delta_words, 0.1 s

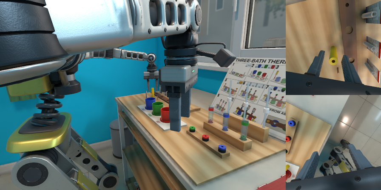R 78 152 342, 0 100 0, -48 0 -88, 68. L 52 259 1082, 0 100 0, 100 0 -6, 40. Base. Camera 325, -1 26 96, 100 5 0

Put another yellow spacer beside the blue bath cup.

R right 0 L up 1 tipaway 0 close 29 B500500500
